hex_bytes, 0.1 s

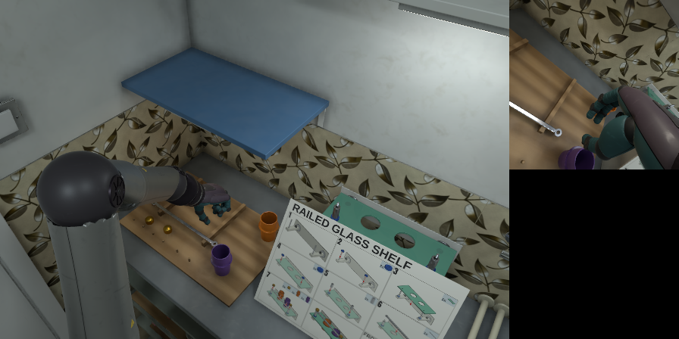R -108 805 691, 6 100 -5, 62 0 78, 24, tips 15 27 124, 24 67 125, 6 67 125, -10 40 66, -22 39 60. Base. Camera 1834, 0 68 74, 100 0 0

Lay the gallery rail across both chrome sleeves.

901808879800800800BF3800800800800800800800800800800800800800800800800800800
